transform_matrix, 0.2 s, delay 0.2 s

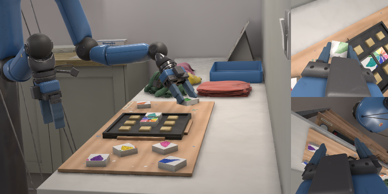R 282 -402 107, 10 0 -99, -67 74 -7, 94. L 624 9 83, 53 -44 -72, -64 -76 -1, 53. Base. Camera 842 -1639 459, -21 95 -22, 98 21 -5
right matrix: -0.736 -0.669 0.104 0.282 -0.673 0.740 -0.004 -0.402 -0.074 -0.073 -0.995 0.107; gripper: 0.094
left matrix: 0.547 -0.645 0.534 0.624 -0.467 -0.764 -0.445 0.009 0.695 -0.007 -0.719 0.083; gripper: 0.053
base: 0.000 0.000 0.000

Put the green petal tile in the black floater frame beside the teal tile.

left matrix: 0.380 -0.845 0.376 0.609 -0.610 -0.535 -0.585 -0.022 0.695 -0.007 -0.719 0.080; gripper: 0.044
